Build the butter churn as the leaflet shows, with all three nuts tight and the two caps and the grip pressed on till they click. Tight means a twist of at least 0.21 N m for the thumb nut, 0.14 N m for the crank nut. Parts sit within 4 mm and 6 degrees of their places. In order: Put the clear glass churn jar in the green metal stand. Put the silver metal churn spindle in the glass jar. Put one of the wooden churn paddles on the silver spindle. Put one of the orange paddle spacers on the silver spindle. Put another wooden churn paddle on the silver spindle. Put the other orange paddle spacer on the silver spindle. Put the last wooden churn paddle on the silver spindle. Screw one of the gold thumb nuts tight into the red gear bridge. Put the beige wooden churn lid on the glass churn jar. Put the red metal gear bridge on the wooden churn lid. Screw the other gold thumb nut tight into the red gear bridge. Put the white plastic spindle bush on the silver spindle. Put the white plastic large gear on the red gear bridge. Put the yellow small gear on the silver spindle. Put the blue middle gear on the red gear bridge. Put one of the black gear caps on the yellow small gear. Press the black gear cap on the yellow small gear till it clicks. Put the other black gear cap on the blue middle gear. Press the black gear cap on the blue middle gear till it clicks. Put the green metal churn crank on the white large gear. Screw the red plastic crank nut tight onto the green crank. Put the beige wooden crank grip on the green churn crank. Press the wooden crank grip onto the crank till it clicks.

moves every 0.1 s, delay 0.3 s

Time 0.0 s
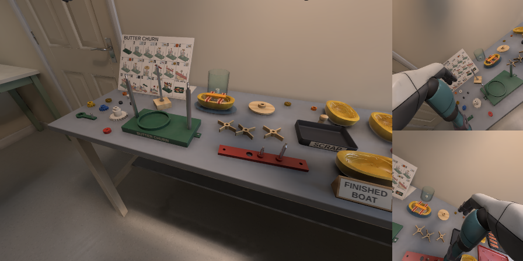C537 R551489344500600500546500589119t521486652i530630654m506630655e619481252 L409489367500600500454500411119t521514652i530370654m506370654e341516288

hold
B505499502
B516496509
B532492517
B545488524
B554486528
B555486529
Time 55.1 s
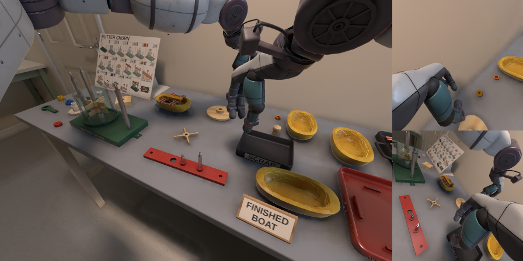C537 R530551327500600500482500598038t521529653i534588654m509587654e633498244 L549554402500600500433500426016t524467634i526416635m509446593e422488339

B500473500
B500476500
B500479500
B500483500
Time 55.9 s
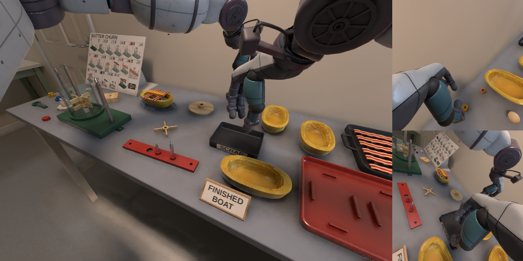C537 R530551327500600500482500598038t521529653i534588654m509587654e634498244 L549554402500600500433500426016t524467634i526416635m509446593e422488339

hold
hold
hold
hold
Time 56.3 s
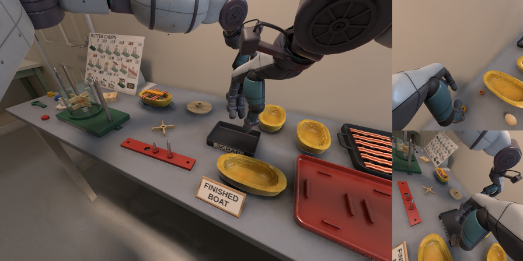C537 R530551327500600500482500598038t521529653i534588654m509587654e634498243 L549554402500600500433500426016t524467634i526416635m509446593e423488338

hold
L506508499499500499500
L512518499498500497500
L520530499496500496500
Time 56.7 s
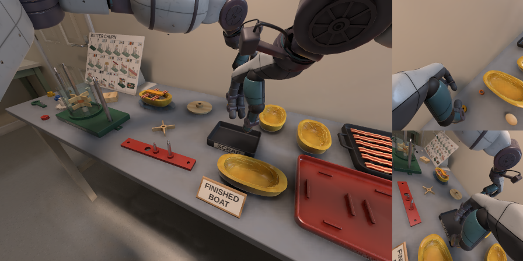C537 R530551327500600500482500598038t521529653i534588654m509587654e634498243 L549554402500600500433500426016t524467634i526416635m509446593e423488338

L524536499495500495500
L526538498495501494500
L524534498496501495500e513529512
L518526499497500496500e507531511
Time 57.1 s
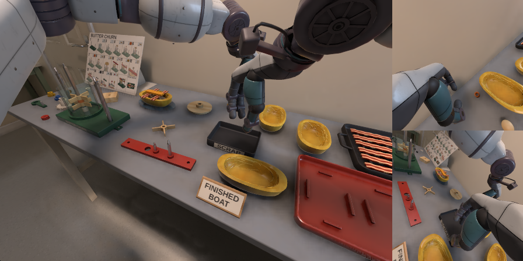C537 R530551327500600500482500598038t521529653i534588654m509587654e635498243 L555563401504600496433500426016t524467634i526416635m509446593e427491340

L511518500498500497500e503522507
L505508500e501510503
L502502499500500499500
hold
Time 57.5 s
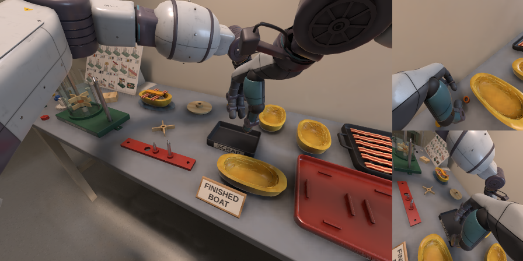C537 R530551327500600500482500598038t521529653i534588654m509587654e634498243 L564576400510599490432499426016t524467634i526416635m509446593e432502345

hold
L498491500
L494481502
L481474506501500501500
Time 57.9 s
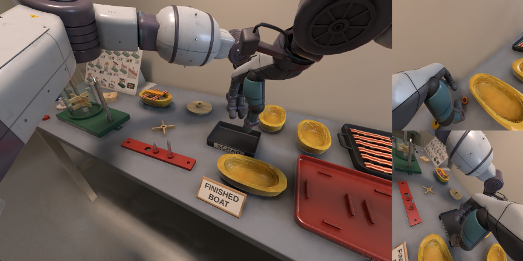C537 R530551327500600500482500598038t521529653i534588654m509587654e634498243 L565577400512599489432500426016t524467634i526416635m509446593e433505346

L467475510502500503500
L456477514503500504500
L450481517503499504500
L447483518503499504500e464498491
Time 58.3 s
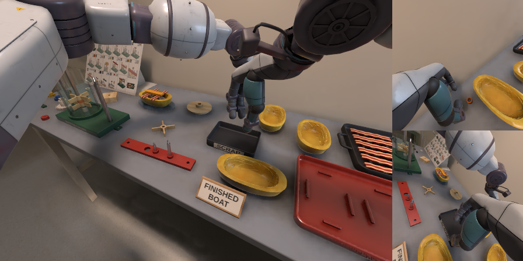C537 R530551327500600500482500598038t521529653i534588654m509587654e634498243 L560570401511599491432500426016t524467634i526416635m509446593e430502345

L448483517503500504500e466500491
L454485515503500504500e471499491
L461487513503500504500e477499492
L472490510502500503500
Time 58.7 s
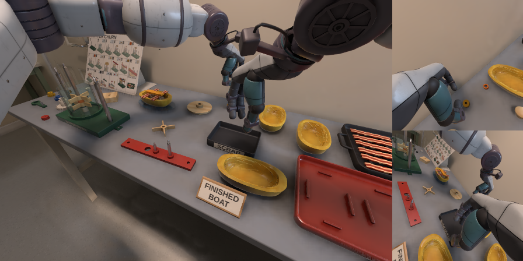C537 R530551327500600500482500598038t521529653i534588654m509587654e635498243 L538561409505600496433500426016t524467634i526416635m509446593e416499341

L482494507501500502500
L491497503
hold
L500500500
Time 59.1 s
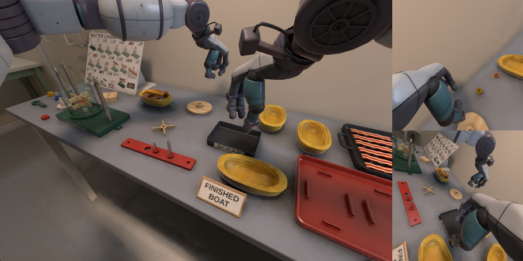C537 R530551327500600500482500598038t521529653i534588654m509587654e635498243 L524556414501600500433501426016t524467634i526416635m509446593e405499338

hold
hold
B500497500
B500491500
B500484500
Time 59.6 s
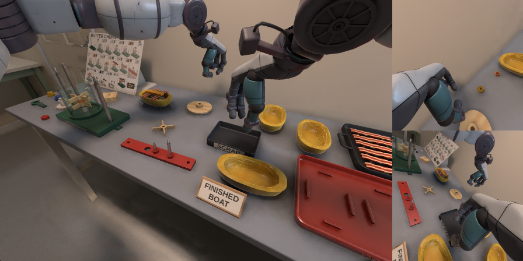C537 R530551327500600500482500598038t521529653i534588654m509587654e634498243 L522555415501600500433500426016t524467634i526416635m509446593e404499337

B501477499
B501472499
B501468499
B500466499
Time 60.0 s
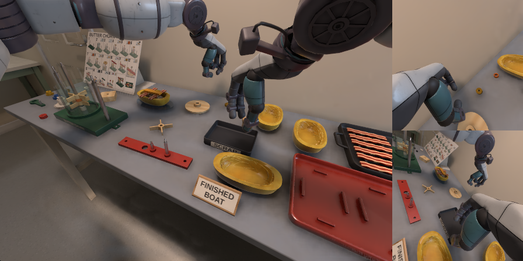C537 R530551327500600500482500598038t521529653i534588654m509587654e634498244 L522556415501600500433500426016t524467634i526416635m509446593e403499337

B500465499
B500465499
B501467499
B501470499
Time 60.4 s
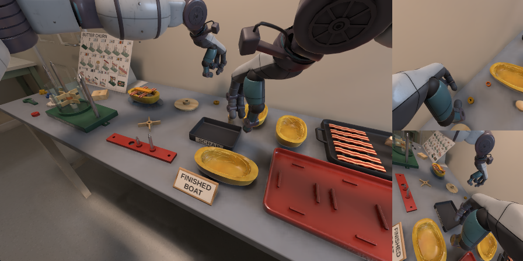C537 R530551327500600500482500598038t521529653i534588654m509587654e633498244 L522556415501600500433500426016t524467634i526416635m509446593e402499338

B501474499
B500479499
B500486499
B500492499
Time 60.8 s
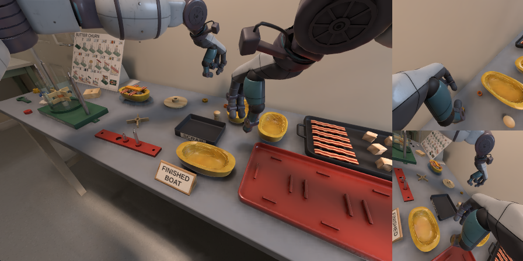C537 R530551327500600500482500598038t521529653i534588654m509587654e633498244 L522555415500600500433500426016t524467634i526416635m509446593e402499338

hold
hold
hold
hold
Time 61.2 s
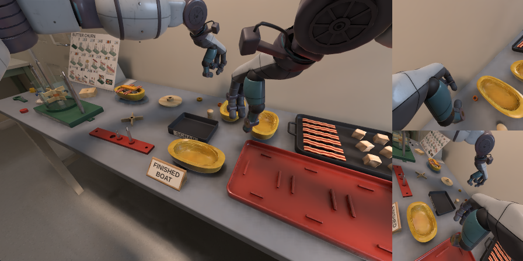C537 R530551327500600500482500598038t521529653i534588654m509587654e634498244 L522555415500600500433500426016t524467634i526416635m509446593e403499337

hold
R512500503500504500500 L504508500499500499500
R526500508500508500500 L508518502498500497500
R542500513500513500500 L513530503496500496500
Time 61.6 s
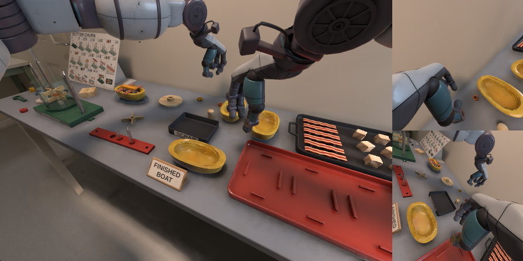C537 R530551327500600500482500598038t521529653i534588654m509587654e635498243 L522555415501600500433500426016t524467634i526416635m509446593e404499337

R553501515500517500500e511501480 L516536503495500495500
R560500517500520500500e512500478 L517537503495500495500
R563499518500521500500e511502480 L515533503496500495500
R563499518500522499500e510505484 L511525502497500496500
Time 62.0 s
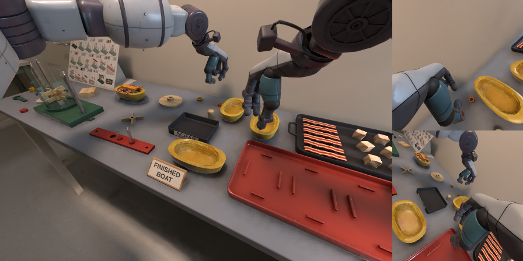C537 R543551331500600500496500600038t521529653i534588654m509587654e638500239 L526564415505600496433500426016t524467634i526416635m509446593e406502339

R563500518500521499500e507503487 L507517501498500497500
R559500518501520499500e506502489 L504508501
R552499515501518499500e503500493 L501502501500500499500
R539500511500513499500 L500499500
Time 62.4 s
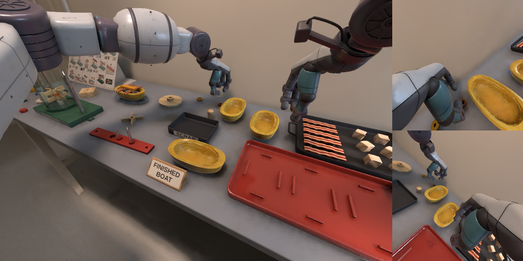C537 R569551338499600499527501596038t521529653i534588654m509587654e642501231 L532577416511599490433500426016t524467634i526416635m509446593e410509342

R526500508500508499500
R512500504500504499500
R503500501
hold
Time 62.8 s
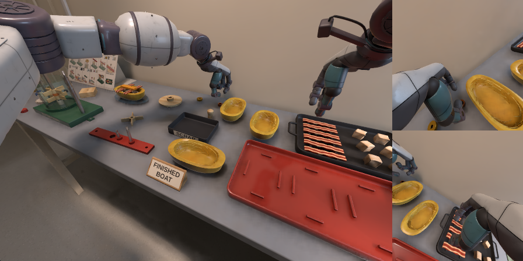C537 R589551344499600499548501588038t521529653i534588654m509587654e644502227 L533578416512599489433500426016t524467634i526416635m509446593e410510343

hold
hold
hold
hold
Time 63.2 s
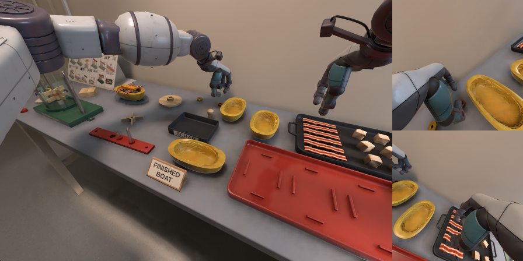C537 R591551344500600499550501587038t521529653i534588654m509587654e644502227 L533578416512599489433500426016t524467634i526416635m509446593e410510343

R500500501
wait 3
L500507501500504500500
L500515501500508500500
L500527502500510500500
L500533502500509500500
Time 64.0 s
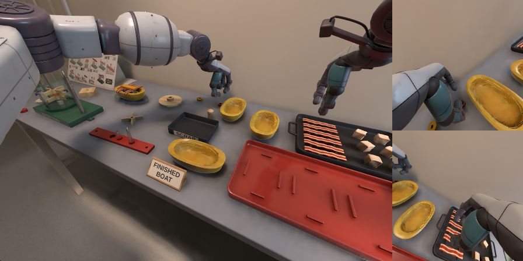C537 R591551345500600500550501587038t521529653i534588654m509587654e644502227 L533578416512599489432500426016t524467634i526416635m509446593e410510343

L501530502
L501520500
R500500499 L500509499500500500500
hold
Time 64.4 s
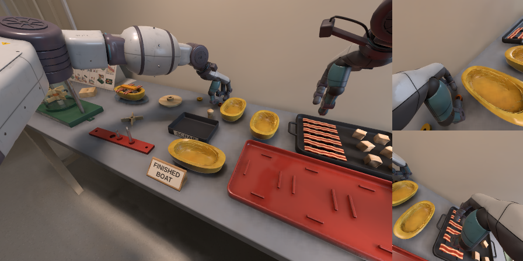C537 R591551345500600500550501587038t521529653i534588654m509587654e644502227 L533589416510599488423500436016t524467634i526416635m509446593e411517344

L500502500
hold
Lt500499500i500502500
Lt499496500i500505500
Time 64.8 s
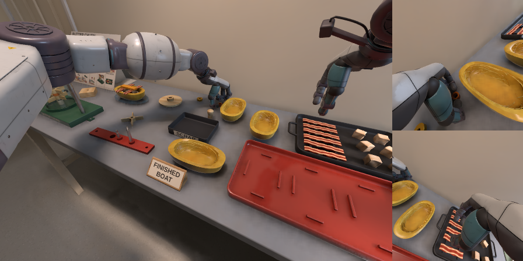C537 R591551345500600500550500587038t521529653i534588654m509587654e644502227 L533593417510599488423500436016t525467633i526417635m509446593e412519345

hold
Lt500496500i501505500
Li500505500
Li500505500
Lt500502500i500501500
Lt500500499i500502498m500500498
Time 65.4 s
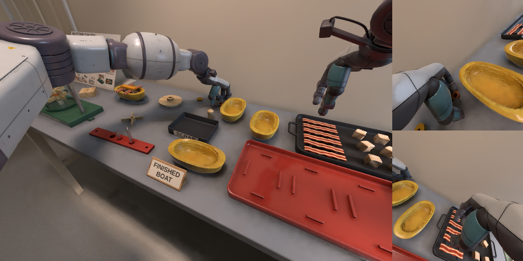C537 R591551345500600500550501587038t521529653i534588654m509587654e644502227 L533593417510599488423500436009t524463633i526422635m509446593e412519345

Lt501497498i501504497m500501496
Lt501496498
Lt501494499i501505499m500500496
Lt500495499m500500496
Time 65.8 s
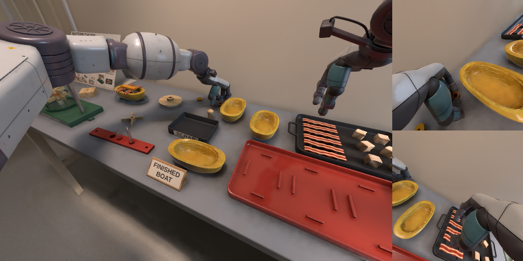C537 R591551345500600500550501587038t521529653i534588654m509587654e644502227 L533593417510599488423500436008t524463632i527424635m509446592e412519345

Lm500500496
Lt500495499i501506498m500500496
Lt500494499m500500496
L500499500
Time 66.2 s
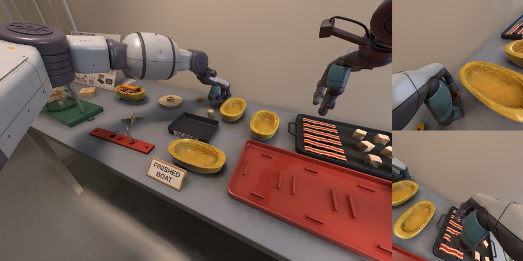C537 R591551345500600500550500587038t521529653i534588654m509587654e644502227 L533593417510599488423500436006t525462632i527425635m509446586e412519345

L500489500m500499497
L499476498e496493498
L495461489501500500500e487484493
L489453478501499501500m500499498e479478489
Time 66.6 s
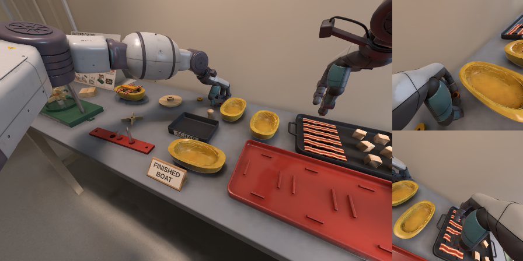C537 R591551345500600500550501587038t521529653i534588654m509587654e644502227 L533592416510599488423500436006t524462633i527425635m509446582e412519345

R499499499 L484450468502499502500
L480452461502499503500
L479453458502499503500
L479453458502499503500
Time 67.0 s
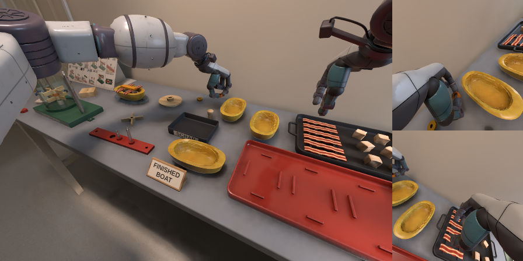C537 R591551345500600499550501587038t521529653i534588654m509587654e644502227 L530576411510599489424501435007t524462633i527425635m509445579e406513342

L479453458502499503500e471485480
L479454458502499503500e473486480
L479454458502499503500e475484479
L480453458502499503500e478485480
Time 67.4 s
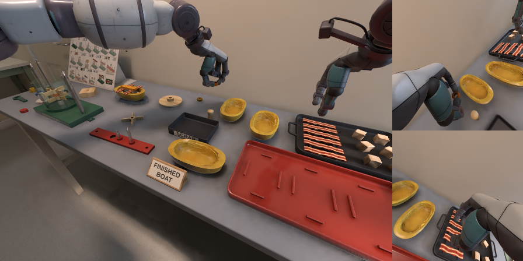C537 R591551345500600499550501587038t521529653i534588654m509587654e644502227 L520556394506600494425501434007t524462633i527425635m509444578e393503334

L481457461501499503500e482489483
L483462466501499503500
L488472475
L492481484500500501500
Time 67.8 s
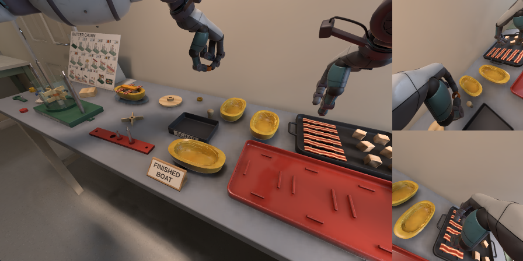C537 R591551345500600500550501587038t521529653i534588654m509587654e644502227 L511536376503600499426501433007t524462633i527425635m509444578e381497325

L496491492
hold
L500500500499500501500
hold
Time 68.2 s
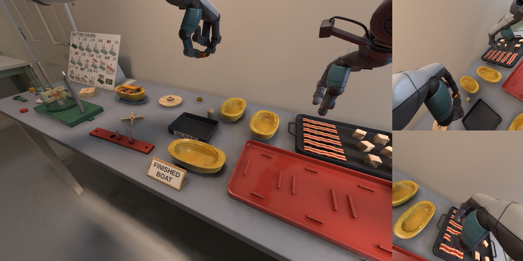C537 R591551345500600500550501587038t521529653i534588654m509587654e644502227 L506526367501600500427501432007t524462633i527425635m509444578e376494320

hold
hold
B500502500
B499504500
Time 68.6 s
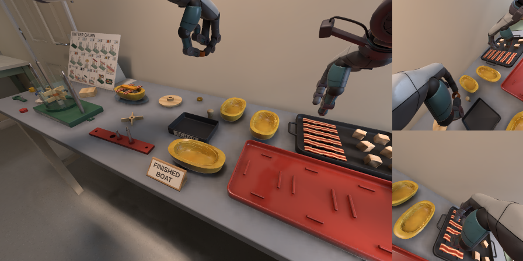C537 R591551345500600500550501587038t521529653i534588654m509587654e644502227 L506525366500600500427500432007t524462633i527425635m509444578e376493319

B499506500
B498508500
B498510500
B497512500
B497514500
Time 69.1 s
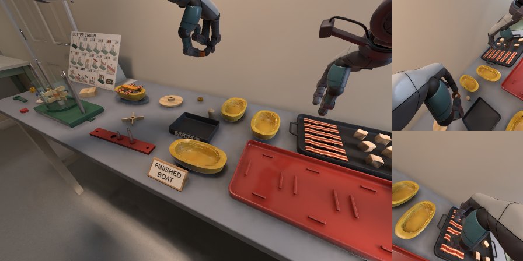C537 R591551345500600500550501587038t521529653i534588654m509587654e644502227 L506525366500600499427500432007t524462633i527425635m509444578e376493319

B496517500
B496519500
B495521500
B495523500
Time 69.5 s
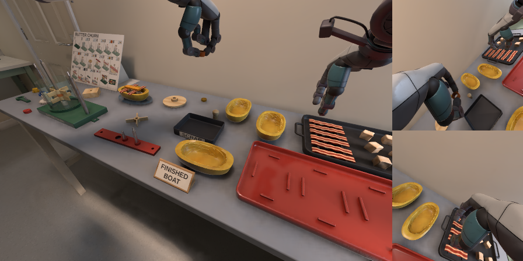C537 R591551345500600500550501587038t521529653i534588654m509587654e644502227 L506525366500600499427500432007t524462633i527425635m509444578e376493319

B495525500
B494527500
B494529500
B494530500
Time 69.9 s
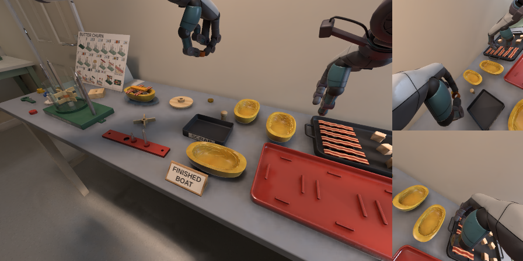C537 R591551345500600500550501587038t521529653i534588654m509587654e644502227 L506525366500600499427500432007t524462633i527425635m509444578e376493319

Lt502495498 B493532500
B492533500
L500500500 B492534500
B492536500
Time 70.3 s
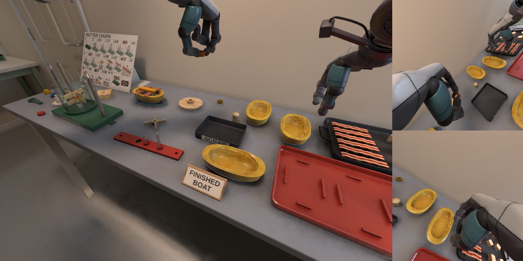C537 R591551345500600500550501587038t521529653i534588654m509587654e644502227 L506525366500600499427500432007t524462633i527425635m509444578e376493319

B492537500
B492538500
B492539500
B492540500
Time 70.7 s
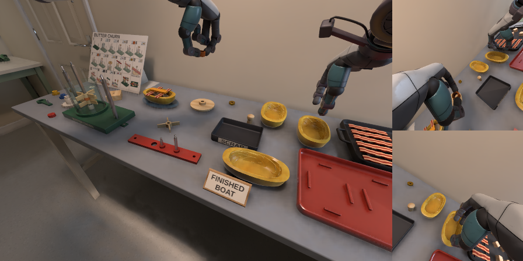C537 R591551345500600500550501587038t521529653i534588654m509587654e644502227 L506525366500600499427500432007t525462633i527425635m509444578e376493320

B491540500
B491540500
B491541500
B491542500
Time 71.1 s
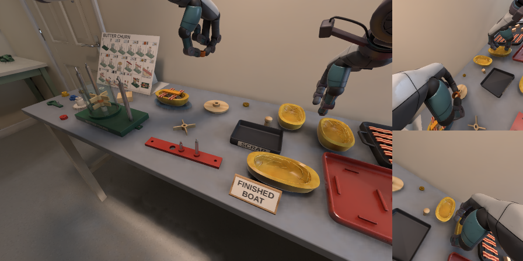C537 R591551345500600500550501587038t521529653i534588654m509587654e644502227 L506525366500600499427500432007t525462633i527425635m509444578e376493319

B491542500
B491541500
B491541500
B491541500
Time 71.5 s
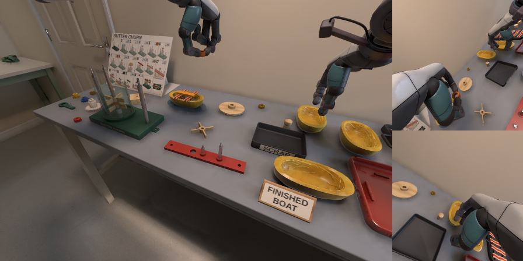C537 R591551345500600500550501587038t521529653i534588654m509587654e644502227 L506525366500600499427500432007t525462633i527425635m509444578e376493319

B491541500
B491540500
B491539500
B492538500
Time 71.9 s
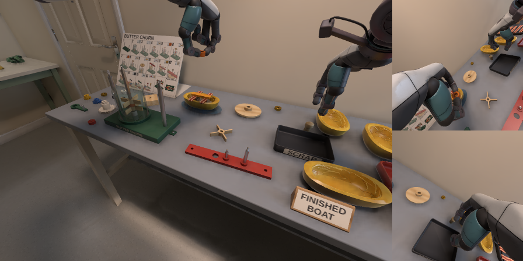C537 R591551345500600500550501587038t521529653i534588654m509587654e644502227 L506525366500600499427500432007t525462633i527425635m509444578e376493319

B492538500
B492537500
B492535500
B493534500
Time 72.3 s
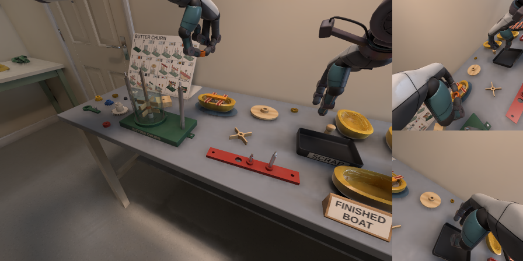C537 R591551345500600500550500587038t521529653i534588654m509587654e644502227 L506525366500600499427500432007t525462633i527425635m509444578e376493319

B493533500
B493531500
B493529500
B494528500
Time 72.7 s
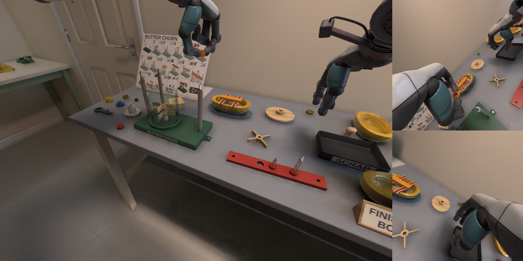C537 R591551345500600500550500587038t521529653i534588654m509587654e644502227 L506525366501600499427500432007t525462633i527425635m509444578e376493319

B494526500
B495524500
B495522500
B496521500
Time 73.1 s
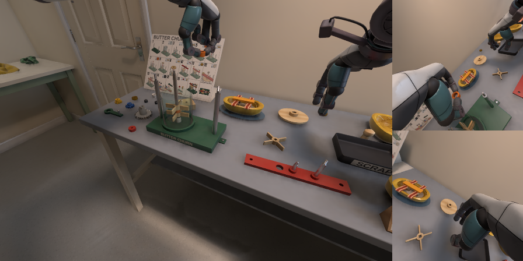C537 R591551345500600500550500587038t521529653i534588654m509587654e644502227 L506525366500600499427500432007t525462633i527425635m509444578e376493319

B496519500
B497516500
B497514500
Lt500495499i501507497 B497511500
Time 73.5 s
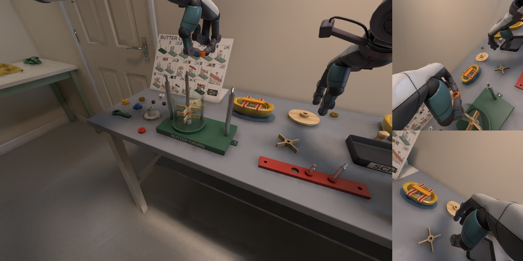C537 R591551345500600499550501587038t521529653i534588654m509587654e644502227 L506525366500600499427500432007t525462633i527425635m509444578e376493319

B498509500
B498507500
Lt500495498i501505497 B499505500
Lt499497499i500504498
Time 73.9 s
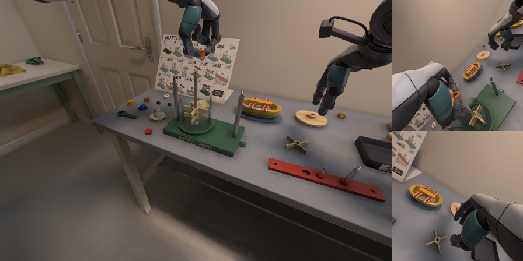C537 R591551345500600499550501587038t521529653i534588654m509587654e644502227 L506525366501600499427500432007t525462633i527425635m509444578e376493319

Lt499498499i500503498m500500502
Lm500500503
hold
Lm500501502
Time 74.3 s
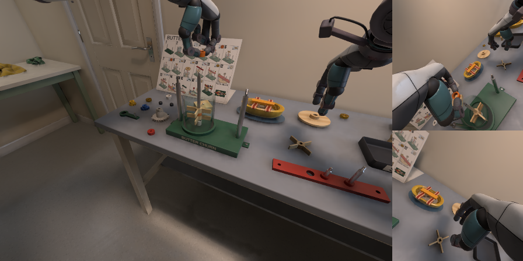C537 R591551345500600500550500587038t521529653i534588654m509587654e644502227 L506525366501600499427500432007t525462633i527425635m509444578e377493319

hold
hold
hold
R500502500t500499500i500501500m500501500 L500501500499500499500
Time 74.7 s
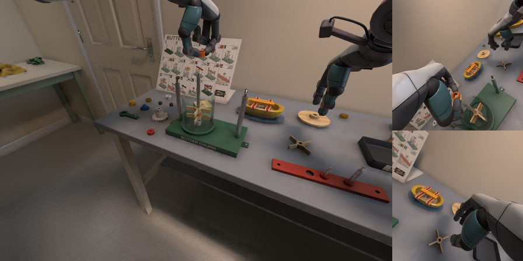C537 R591551345500600500550501587038t521529653i534588654m509587654e644502227 L506525366500600499427500432008t524463633i527425635m509445581e376493319

R499511500t500496500i500504500m500504500 L497508500496500496500
R498523500 L493516500492500493500
R496536501e503514503 L493521501492500492500t501497499
R496541501e502515505 L495519501494500494500
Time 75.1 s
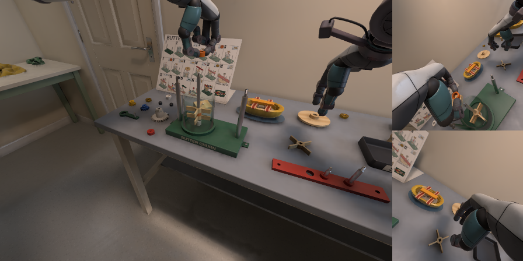C537 R591552345500600500550500587039t521528653i534588654m509588654e644502227 L506526366502600498427500432007t524463633i527425635m509445582e376493319

R497535500e502513504 L498511500497500497500
R499524499
R499512499 L501500499
R500504500
